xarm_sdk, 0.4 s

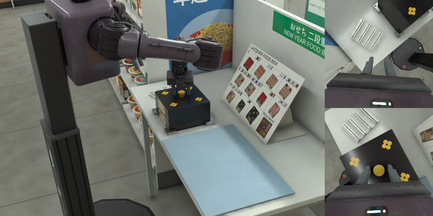R 439 1 135, 22 32 -92, 83 -55 0, 50. L 374 290 177, 19 -27 -95, -82 -57 0, 31. Base. Camera -360 -1399 980, 39 78 -50, 88 -48 -6
right.set_servo_cartesian([438.6, 0.8, 134.8, 179.8, -22.7, 56.5])
right.set_gripper_position(385)
left.set_servo_cartesian([373.7, 289.8, 176.8, 180.0, -19.0, -55.2])
left.set_gripper_position(238)
base.move(0.0, 0.0, 0.0)

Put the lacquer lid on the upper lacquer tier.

right.set_servo_cartesian([430.0, -16.5, 173.6, 179.8, -22.7, 56.5])
left.set_servo_cartesian([373.9, 290.0, 176.7, 180.0, -19.0, -55.2])
base.move(-0.1, -0.1, 0.0)
